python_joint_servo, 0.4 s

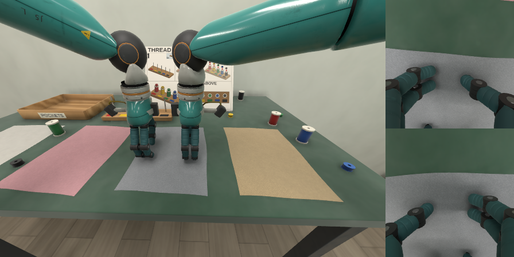R joints 85 20 -81 69 81 -77 -115, 484 26 17, 0 1 -100, -100 -4 0, 48, tips 0 -32 145, 12 34 146, -12 33 146. L joints 90 46 -99 89 -88 62 63, 480 146 16, 0 -1 -100, 100 4 0, 34, tips 0 24 143, 12 -27 145, -12 -27 145. Torso joints 482. Base. Head 3 32. Camera 197 5 259, 85 5 -53, 5 -100 0
right.servo_j([1.480, 0.346, -1.405, 1.209, 1.422, -1.348, -2.012])
right.gripper.move(0.048)
right.move_thumb(0.000, -0.032, 0.145)
right.move_index(0.012, 0.034, 0.146)
right.move_middle(-0.012, 0.033, 0.146)
left.servo_j([1.575, 0.812, -1.722, 1.561, -1.537, 1.085, 1.102])
left.gripper.move(0.034)
left.move_thumb(0.000, 0.024, 0.143)
left.move_index(0.012, -0.027, 0.145)
left.move_middle(-0.012, -0.027, 0.145)
torso.move(0.482)
base.move(0.000, 0.000, 0.000)
head.move(0.054, 0.560)

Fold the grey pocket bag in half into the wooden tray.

right.servo_j([1.480, 0.347, -1.407, 1.212, 1.415, -1.344, -2.007])
right.gripper.move(0.046)
right.move_thumb(0.000, -0.032, 0.146)
right.move_index(0.012, 0.032, 0.147)
right.move_middle(-0.012, 0.032, 0.146)
left.servo_j([1.575, 0.813, -1.723, 1.565, -1.545, 1.081, 1.109])
left.gripper.move(0.050)
left.move_thumb(0.000, 0.034, 0.145)
left.move_index(0.012, -0.034, 0.147)
left.move_middle(-0.012, -0.034, 0.147)
